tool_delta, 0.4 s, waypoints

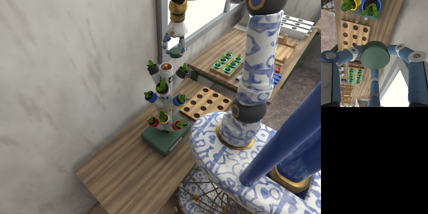R 59 492 754, 0 100 2, -52 -1 85, 52, tips 0 -33 145, 30 18 146, -30 18 146. Base. Camera 980, -2 77 64, 100 3 0

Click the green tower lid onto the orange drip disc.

R588423408501501477485t500525489i468481483m532481483 B500500500
